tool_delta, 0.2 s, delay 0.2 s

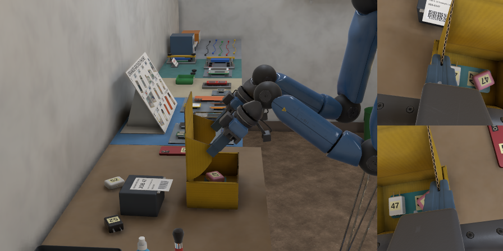R 78 532 1455, -67 74 7, 10 0 99, 3. L 57 532 1253, -67 74 7, 10 0 99, 2. Base. Camera 715, -1 34 94, 100 2 0

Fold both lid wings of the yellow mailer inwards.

R485500501501510500497 L484500501500510500498 B500500500
